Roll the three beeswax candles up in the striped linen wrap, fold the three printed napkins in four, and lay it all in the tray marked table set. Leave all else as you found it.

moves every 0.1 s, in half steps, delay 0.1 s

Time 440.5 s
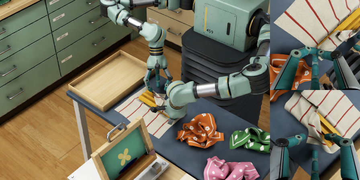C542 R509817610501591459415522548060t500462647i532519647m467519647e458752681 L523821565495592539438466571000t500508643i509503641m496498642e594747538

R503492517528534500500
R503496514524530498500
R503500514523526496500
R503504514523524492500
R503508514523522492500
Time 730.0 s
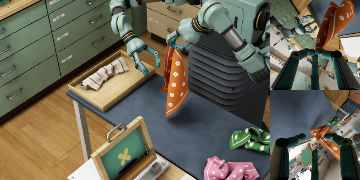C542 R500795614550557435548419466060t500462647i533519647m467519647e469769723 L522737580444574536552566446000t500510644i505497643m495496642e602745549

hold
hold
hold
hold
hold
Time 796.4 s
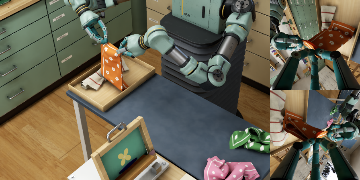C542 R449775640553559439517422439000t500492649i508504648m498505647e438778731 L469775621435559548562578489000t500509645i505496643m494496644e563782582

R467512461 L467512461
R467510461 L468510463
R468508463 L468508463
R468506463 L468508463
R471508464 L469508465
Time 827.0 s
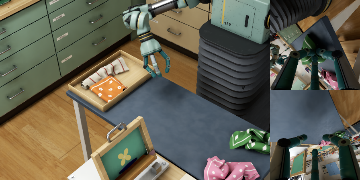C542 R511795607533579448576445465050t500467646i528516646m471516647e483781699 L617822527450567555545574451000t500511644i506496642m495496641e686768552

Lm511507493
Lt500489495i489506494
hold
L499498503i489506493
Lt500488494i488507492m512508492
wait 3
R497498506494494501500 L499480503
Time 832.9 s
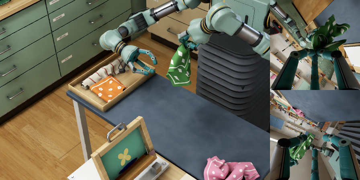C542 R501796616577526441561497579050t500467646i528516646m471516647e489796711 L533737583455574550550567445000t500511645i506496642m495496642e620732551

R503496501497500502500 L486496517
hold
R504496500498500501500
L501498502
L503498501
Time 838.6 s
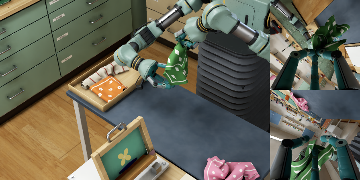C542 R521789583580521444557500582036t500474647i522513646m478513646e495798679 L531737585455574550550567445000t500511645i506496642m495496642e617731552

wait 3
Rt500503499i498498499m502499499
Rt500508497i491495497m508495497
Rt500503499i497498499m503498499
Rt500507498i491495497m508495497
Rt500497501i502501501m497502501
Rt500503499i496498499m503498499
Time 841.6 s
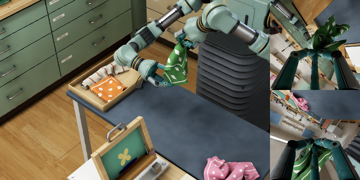C542 R521789582580521444557500582006t500487645i509505644m491505644e495798679 L531737585455574550550567445000t500511645i506496642m495496642e617731552

hold
hold
hold
hold
Rt500511494
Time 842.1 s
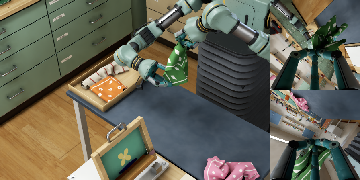C542 R521789582580521444557500582000t500490644i506503643m494503643e495798679 L531737585455574550550567445000t500511645i506496642m495496642e617731552

hold
hold
hold
hold
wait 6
R494486510510504497500 L510500494503498501500
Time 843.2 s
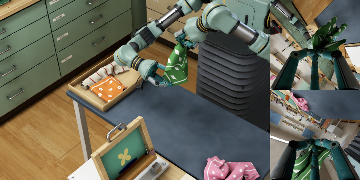C542 R521789582580521444557500582000t500490644i506503643m494503643e495798679 L531737585455574550550567445000t500511645i506496642m495496642e617731552

R488476520518506495500 L520502487504498503500
R482466526527510494500 L528506480506498503500
R483464528528510493500 L528508477507498505500
R485462527530512492500 L528510477509496504500
R485462527530512492500 L527512478
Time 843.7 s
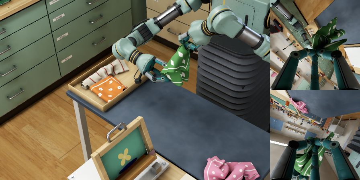C542 R518784586578526444561487579000t500490644i506503643m494503643e492794682 L534739582453572551550570448000t500511645i506496642m495496642e621734550

R486462524530510492500 L525510479506496503500
R488460523530510492500 L524512482506498503500
R491460521530510492500 L521514484508498502500
R493458520531512494500 L520514487508498502500
R496460518531514494500 L518516487508498502500
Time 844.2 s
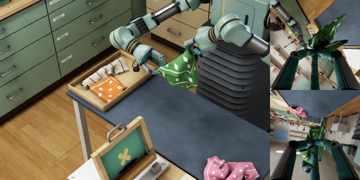C542 R515777590576534444565468569000t500490644i506503643m494503643e488788685 L539741578451568554549573453000t500511645i506496642m495496642e627739547

R498458517531516494500 L516516488508498502500
R500458516531518494500 L516518488508498502500
R499456514531518494500 L516520488508498502500
R499456514528518493500 L515522489508498502500
R501454513528518493500 L515524489508498502500
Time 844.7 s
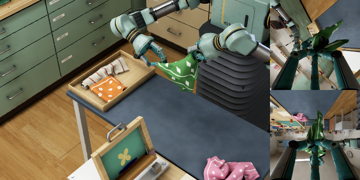C542 R514769593571543444571452552000t500490644i506503643m494503643e485780686 L542745575449564557549577458000t500511645i506496642m495496642e631744545

R502454512528520493500 L513526490508498502500e513536495
R502454512531520494500 L512526493508498502500e514538497
R505454513531520494500 L512526493507498501500e510538497
R505454513531518494500 L510526494507496501500e512536498
R506452510529518495500 L507526496507498501500
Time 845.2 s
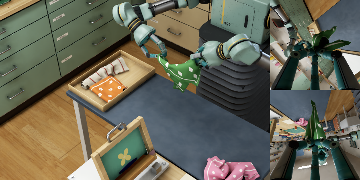C542 R514761596565552445574440531000t500490644i506503643m494504643e483771686 L544751573447560560548579463000t500511645i506496642m495496642e635751544

R505452509529520495500 L506526499508498502500
R507452508530522492500 L504526500508498502500
R507448508530524492500 L503524501508498502500
R508446507528524493500 L502526503507498501500
R509442509528526493500 L500524504509498500500
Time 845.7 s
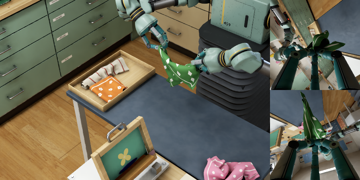C542 R515752597560561448574433506000t500490644i506503643m495504643e482761684 L544756573445556562548582468000t500511645i506496642m495496642e637757544

R508440507529526495500 L498526505509498500500
R508442507528526493500 L498524505509498500500
R508446507528526493500 L498524505507498501500
R507452505528526493500 L500522504507498501500
R506460506529526495500 L499522503507498501500
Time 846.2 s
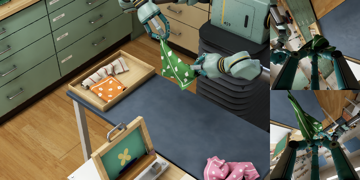C542 R516741598553568450570431480000t500490644i506503643m495504643e482748681 L544762573444553564548583474000t500511645i506496642m495496642e638763544

R505470504528524493500 L499518503509498500500m512508492
R504482503520518495500 L502516503509498500500t500494496i494504496m506504496
R504490503 L501514502507498501500t500504500i505498501m494498501
L501512502506498499500t500511502i513493504m486493504
L501510502506498499500t500512502i515492504m484492504
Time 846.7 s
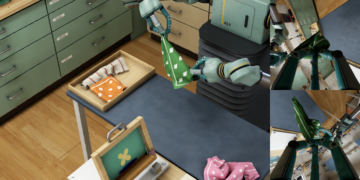C542 R516737599549574454564433461000t500490644i506503643m495504643e484740678 L544766573443549566549585479004t500513644i508496643m493496643e640767545

L503508501506498499500i510494503
L504508500507498501500m495497501
L504510500t500501500
L504510500507500501500
L504510500507500501500
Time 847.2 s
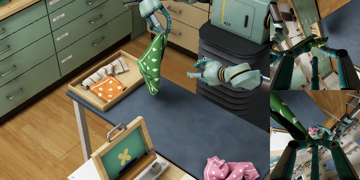C542 R516737599549574454563434461000t500490644i506503643m495504643e484739678 L544768573443546568549586483030t500523646i520489646m480488646e641770545

L506512499507498501500t500504500i504497500m496498500
L507516496507498501500t500508500i507496500m493496500
L509520495510498501500
L510526494511498503500t500504500
L513532490513498502500
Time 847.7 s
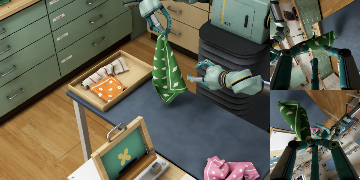C542 R516737599549574454563434461000t500490644i506503643m495504643e484739679 L545771572442542570549587489044t500531646i525485646m474485646e642773546

L516536488513498502500
L519538485513498502500
L522544483513498502500
L524548482513498502500
L527552478513498502500
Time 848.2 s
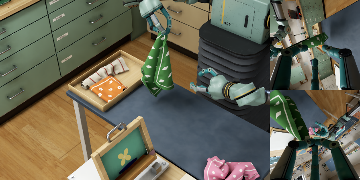C542 R516737599549574454563434461000t500490644i506503643m495504643e484739679 L548779569440534573547588497046t500531646i526485646m473484646e647780547

L528554477513498502500
L530558476512498505500
L528556477511498503500
L522540483508498502500
hold
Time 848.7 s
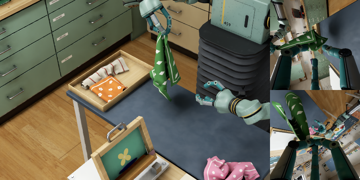C542 R516737599549574454563434461000t500490644i506503643m495504643e484739679 L554790564439527574545589505046t500531646i526485646m473484646e653787550

hold
L501500502
hold
hold
hold
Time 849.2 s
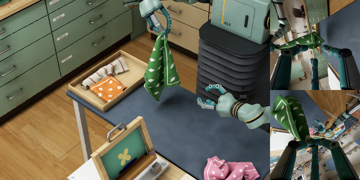C542 R516737599549574454563434461000t500490644i506503643m495504643e484739678 L555792563438526574545589507046t500531646i526485646m473484646e654788550

hold
R500498504 L498496505
hold
hold
hold
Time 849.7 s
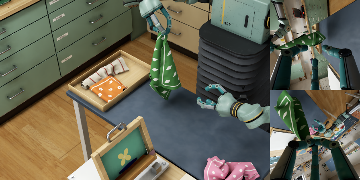C542 R516737599549574454563434461000t500490644i506503643m495504643e484740679 L555792564438526574545589507046t500531646i526485646m473484646e654788550

hold
hold
hold
L499498503
hold
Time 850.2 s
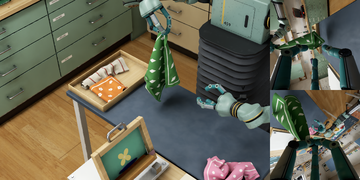C542 R516737599549574454563434461000t500490644i506503643m495504643e484740679 L555792564438526574545589507046t500531646i526485646m473484646e654788550

hold
hold
hold
hold
hold
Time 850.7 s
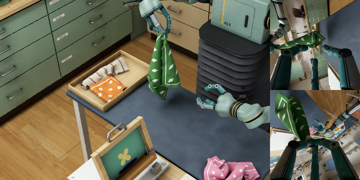C542 R516737599549574454563434461000t500490644i506503643m495504643e484740679 L554792564438526574545589507046t500531646i526485646m473484646e654788550

hold
hold
hold
hold
hold
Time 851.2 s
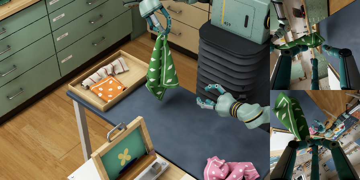C542 R516737599549574454563434461000t500490644i506503643m495504643e484740679 L554792564438526574545589507046t500531646i526485646m473484646e654788550

hold
hold
hold
hold
hold
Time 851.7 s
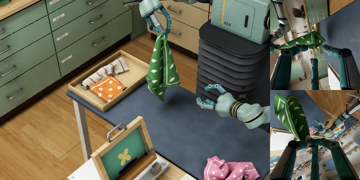C542 R516737599549574454563434461000t500490644i506503643m495504643e484740679 L554792564438526574545589507046t500531646i526485646m473484646e654788550

hold
hold
hold
hold
hold
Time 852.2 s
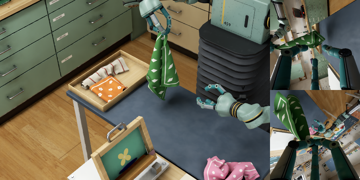C542 R516737599549574454563434461000t500490644i506503643m495504643e484740679 L554792564438526574545589507046t500531646i526485646m473484646e654788550

hold
hold
hold
hold
hold
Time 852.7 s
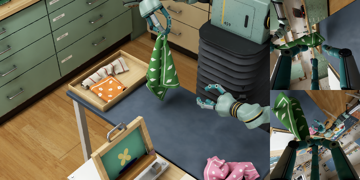C542 R516737599549574454563434461000t500490644i506503643m495504643e484740679 L554792564438526574545589507046t500531646i526485646m473484646e654788550

hold
hold
hold
hold
hold
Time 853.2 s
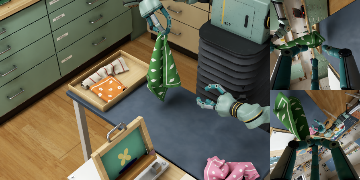C542 R516737599549574454563434461000t500490644i506503643m495504643e484740679 L554792564438526574545589507046t500531646i526485646m473484646e654788550

hold
hold
hold
hold
hold
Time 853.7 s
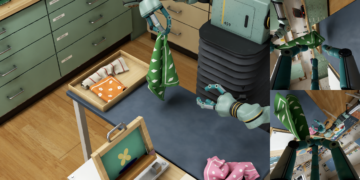C542 R516737599549574454563434461000t500490644i506503643m495504643e484740679 L554792564438526574545589507046t500531646i526485646m473484646e654788550

hold
hold
hold
hold
hold
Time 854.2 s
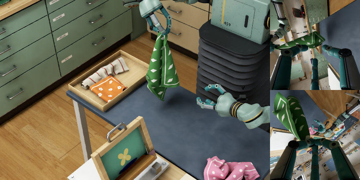C542 R516737599549574454563434461000t500490644i506503643m495504643e484740679 L554792564438526574545589507046t500531646i526485646m473484646e654788550

hold
hold
hold
hold
hold
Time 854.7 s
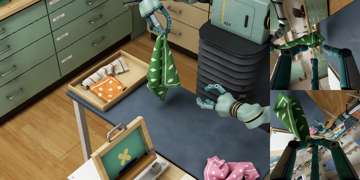C542 R516737599549574454563434461000t500490644i506503643m495504643e484740679 L554792564438526574545589507046t500531646i526485646m473484646e654788550

hold
hold
hold
hold
hold
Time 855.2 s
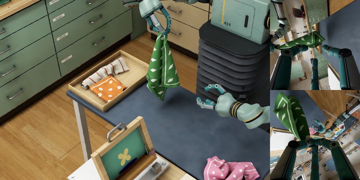C542 R516737599549574454563434461000t500490644i506503643m495504643e484740679 L554792564438526574545589507046t500531646i526485646m473484646e654788550

hold
hold
hold
hold
hold
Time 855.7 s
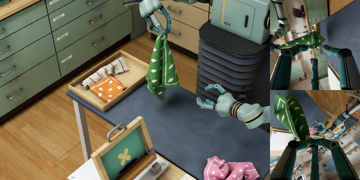C542 R516737599549574454563434461000t500490644i506503643m495504643e484740679 L554792564438526574545589507046t500531646i526485646m473484646e654788550

R500498500502506499500 L500498509502496499500
R499498498503514496500 L500498516502492499500
R500498496504518495500e501512490 L501498522502490499500
R500498496505522493500 L500500525502488499500
R502498495505522493500 L500500525503488498500
R500500496505522493500 L499500523503488498500
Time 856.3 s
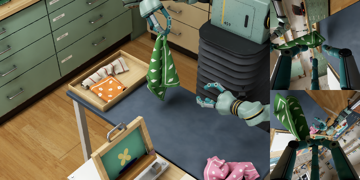C542 R516737598547574452558433454000t500490644i506503643m495504643e484741678 L554793566435525572545589510046t500531646i526485646m473484646e656790551

R502498495506522494500 L499500523503488498500
R500498496506522494500 L498500524503488498500
R502498495506522494500 L499500526503488498500
R500498496505520493500 L498498524502488499500
R500498496505520493500 L498498524502488499500
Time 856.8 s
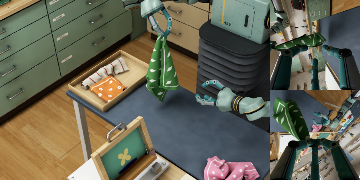C542 R515737596543574448547433443000t500490644i506503643m495504643e484742678 L553793570429525566546588516046t500531646i526485646m473484646e661792553

R500498496505522493500 L498498524502488499500
R503498496506522494500 L499500526503488498500
R503498496506522494500 L499500526503488498500
R502498495504520495500 L497500527503486498500
R502496495503520494500 L497500527504486500500
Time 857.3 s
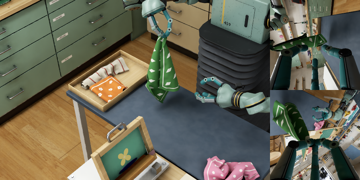C542 R515738595538574445535433434000t500490644i506503643m495504643e484742677 L552794575424524561545587521046t500531646i526485646m473484646e664794554

R502498495503520494500 L495500528503486501500
R502498495502520492500 L495500528503486501500e508516509
R502498495503520494500 L495500528503486501500
R502498495503518494500 L495500528503486501500
R502496495503518494500 L494500531503486501500
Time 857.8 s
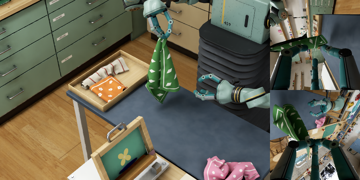C542 R515738593534574442522434428000t500490644i506503643m495504643e485743676 L551794580419523554543586528046t500531646i526485646m473484646e667796556

R502496495503518494500 L494500531503486501500
R500496496503520494500 L493500529503486501500
R500498496502520492500 L495498528503486501500
R501498497502520492500 L495498528503488501500e496526514
R501498497502520492500 L495498528503488501500e485554531
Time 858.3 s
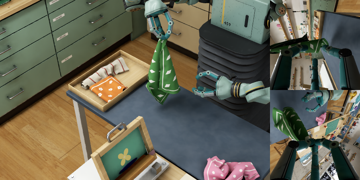C542 R515737591529574440509435425000t500490644i506503643m495504643e485743675 L549795585414522546539586533046t500531646i526485646m473484646e669797557

R501498497503520494500 L491492533e456612568
R501496497503518494500 L496496521503488501500e437648609
R500498500503514496500 L500500509504486500500e441632607
R500496500503510496500 L503504501503486498500e460588580
R501498502501508497500 L501502502502490499500
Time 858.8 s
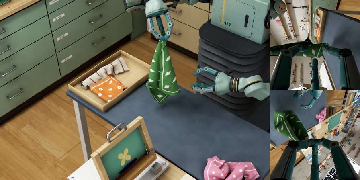C542 R515737590525574438496437423000t500490644i506503643m495504643e485743674 L548794589411521540536585538046t500531646i527485646m473484646e661817570

L500498504500494500500e481528527
R500498500500506500500 L501498506500494500500e482522521
R500498500500506500500 Le484520520
hold
hold
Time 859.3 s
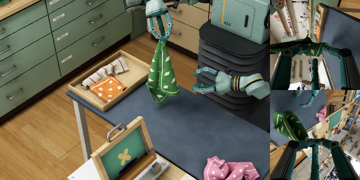C542 R514738590523574437492437423000t500490644i506503643m495504643e485743674 L548795589409521535535585540046t500531646i527485646m473484646e658824578

L499498503
hold
hold
hold
R502494503499490507500 L505496497498500501500
R504492503500480516500 L511496491497502502500e501502502
